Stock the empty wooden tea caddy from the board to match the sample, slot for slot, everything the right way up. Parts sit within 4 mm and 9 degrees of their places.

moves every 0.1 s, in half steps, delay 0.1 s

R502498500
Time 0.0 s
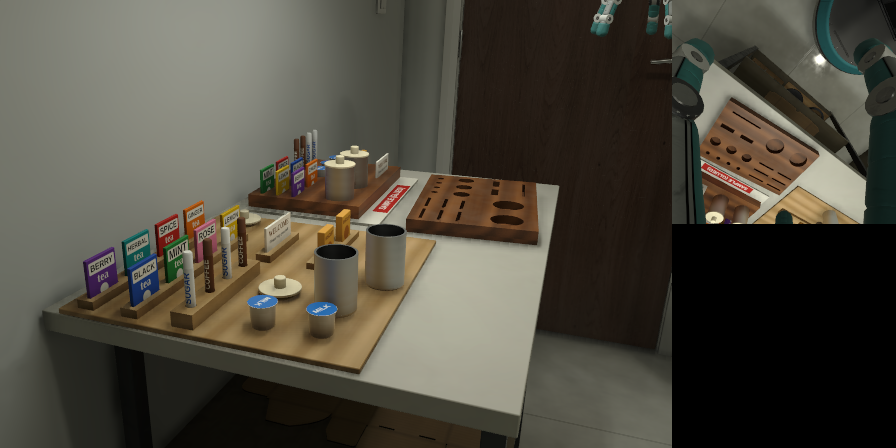C519 R642510544500600500444500417158t500410647i585472647m553573647r447573647l415472647e687382480

Ri502499499l498499499
Ri510497495l490497495
Ri519494489l481494489
Ri518494489l482494489
Ri516495489l484495489
Ri512496490l488496490
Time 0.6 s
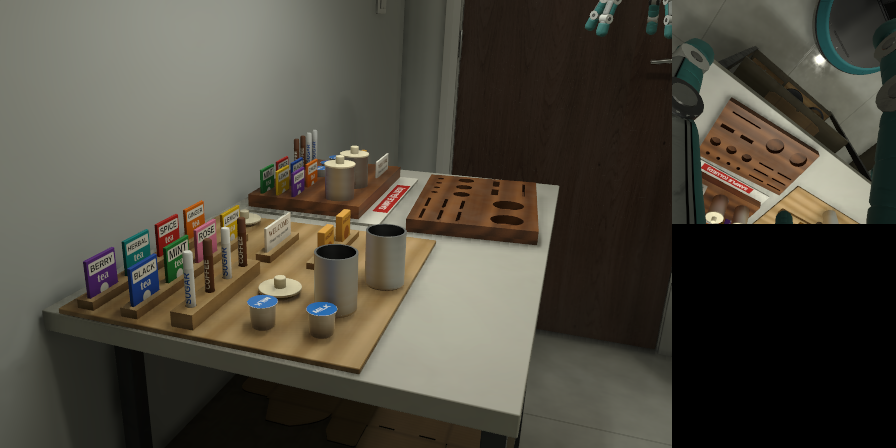C519 R642510544500600500444500417158t500410647i602467637m553573647r447573647l398467637e687382480

hold
Ri505499496l495499496
Ri502500499l498500499
R504502498
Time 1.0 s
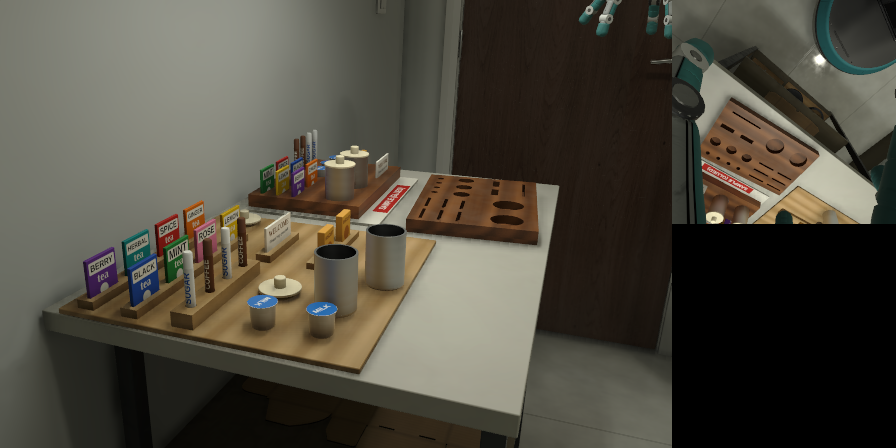C519 R642510544500600500444500417158t500410647i612464629m553573647r447573647l388464629e687382480

R504514498e500514500
R502528500e500530500
R502540500e500540500
R502548500i500499500l500499500e498544504
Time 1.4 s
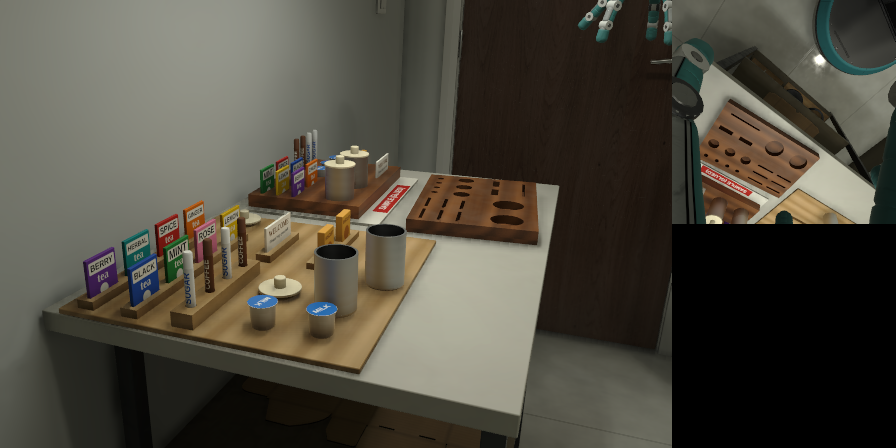C519 R642515543500600500444500417158t500410647i613464629m553573647r447573647l387464629e687388480

R502548500e498544504
R502544500e498542502
R502538498e500540500
R502536498e502540498
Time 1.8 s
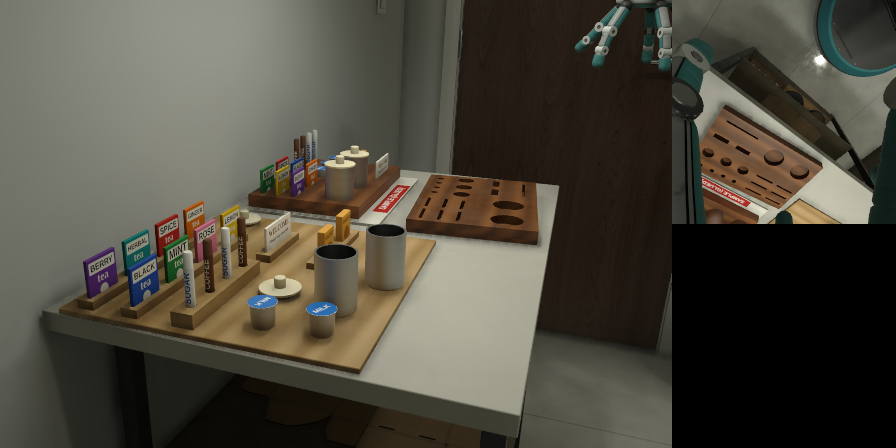C519 R642526544500600500444500417158t500410647i613463629m553573647r447573647l387463629e686397481

R502538500e500542500
R504538500e502540500
R504538500e502540498
R502538500e502542498
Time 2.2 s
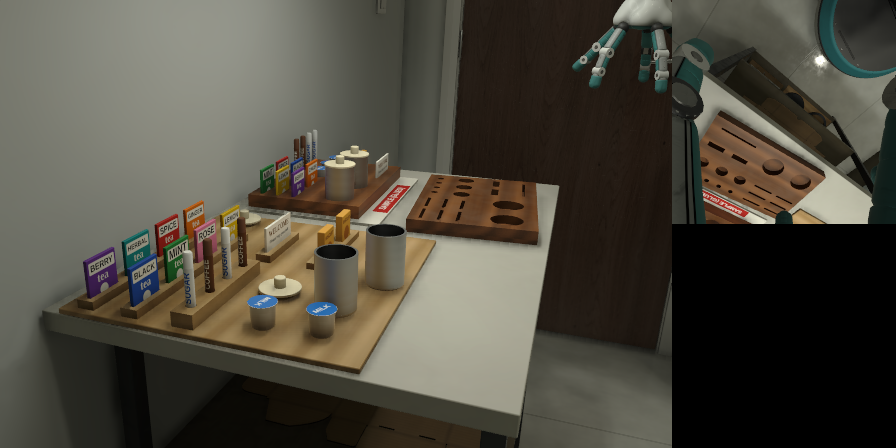C519 R642534543500600500444500417158t500410647i613463629m553573647r447573647l387463629e687406481

R502538500e502542498
R502530498e504538494
R502516498e504524494
hold
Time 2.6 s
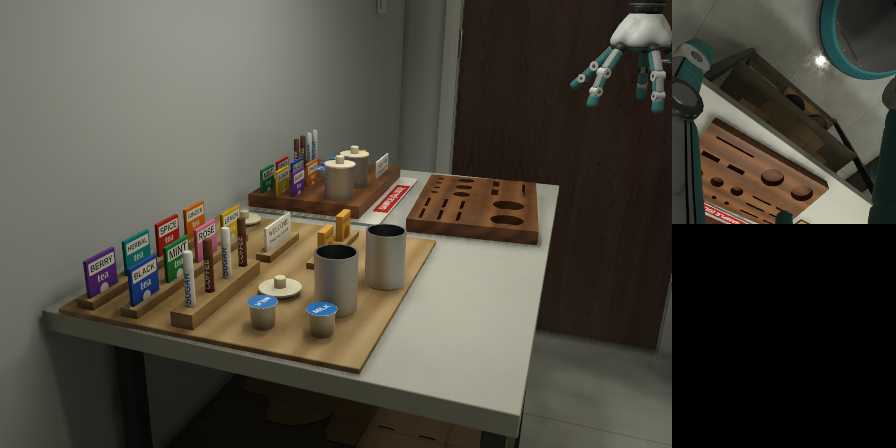C519 R642542543500600500444500417158t500410647i613463629m553573647r447573647l387463629e687414480

hold
hold
hold
hold
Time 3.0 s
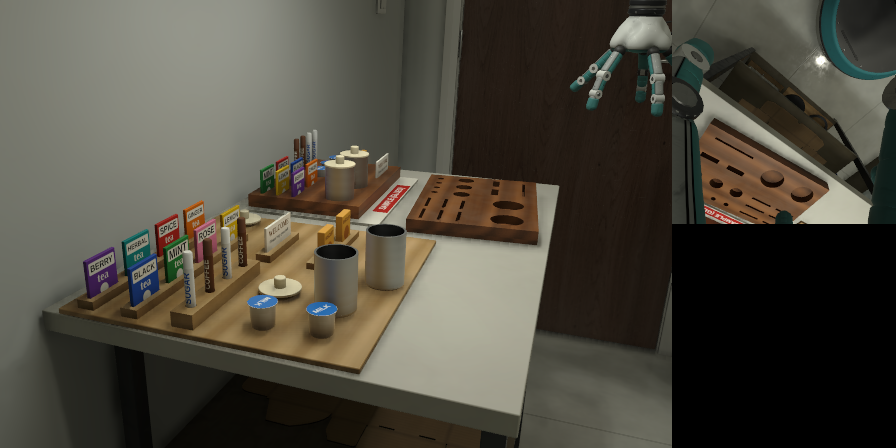C519 R642542543500600500444500417158t500410647i613463629m553573647r447573647l387463629e687414480

B501502501
B506508505
B513517510
B521527515
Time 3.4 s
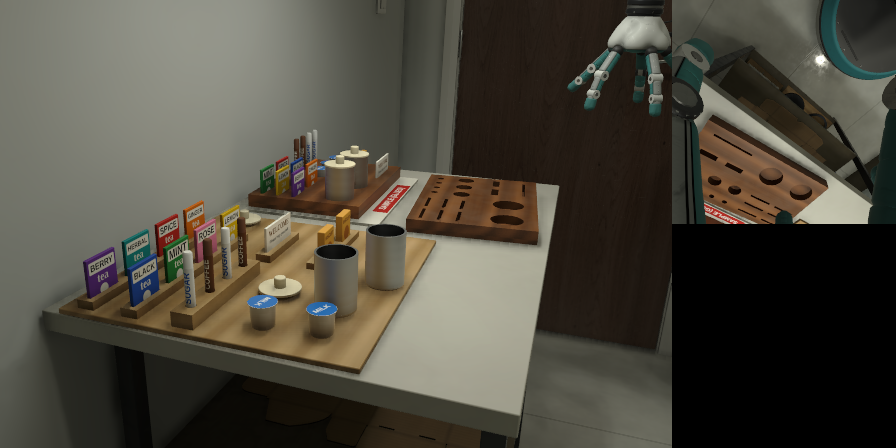C519 R637542541500600500446500416158t500410647i613463629m553573647r447573647l387463629e683414478

B527536520
B532543525
B535548528
B537550529
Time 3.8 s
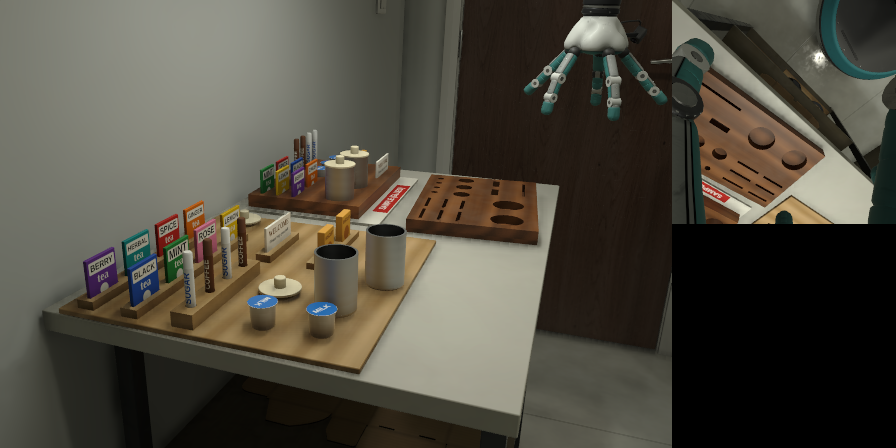C519 R608542527500600500452500412158t500410647i613463629m553573647r447573647l387463629e659414467

B537551529
B537551529
B535548528
B532543525
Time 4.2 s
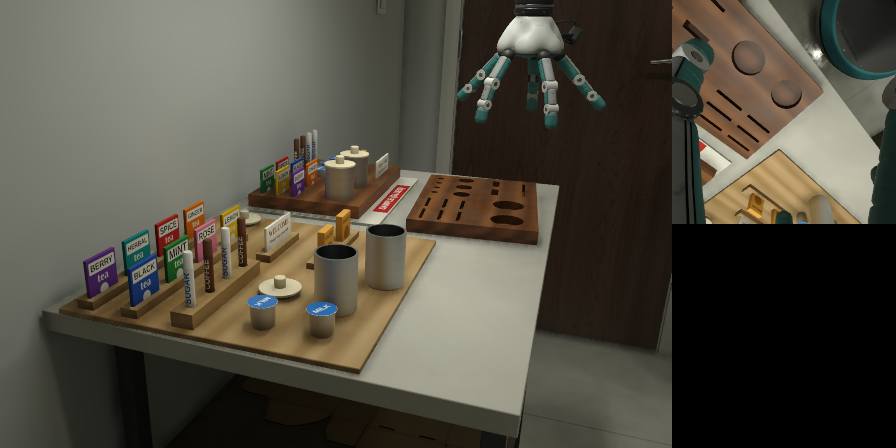C519 R575542506500600500460500408158t500410647i613463629m553573647r447573647l387463629e631414452

B527537522
B522529517
B515520512
B508511506
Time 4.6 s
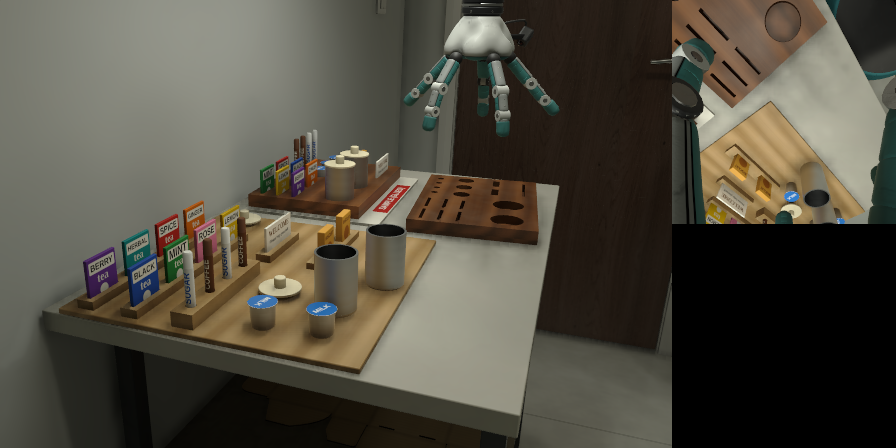C519 R556542492500600500465501406158t500410647i613463629m553573647r447573647l387463629e616414441

hold
hold
hold
hold
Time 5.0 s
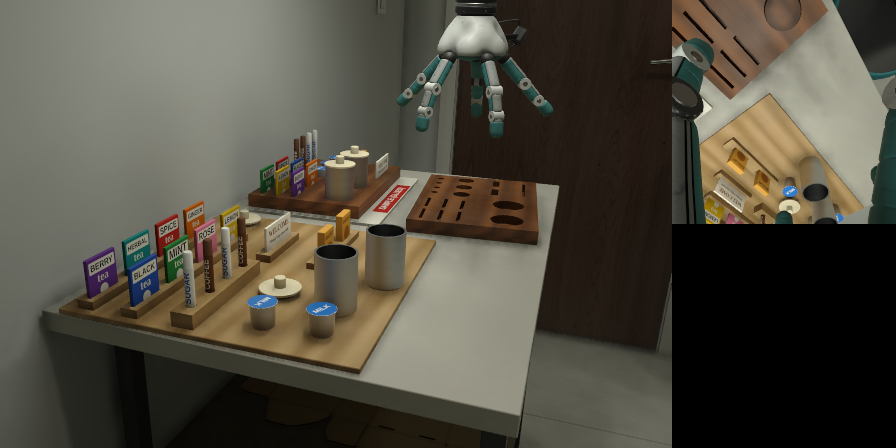C519 R556542492500600500465500406158t500410647i613463629m553573647r447573647l387463629e615414440

hold
R489502483500506500500t500504500m498497500r502497500
R473506462500514500500t500507500m496494500r504494500
R453512439500524500500t500510500m494492500r506492500
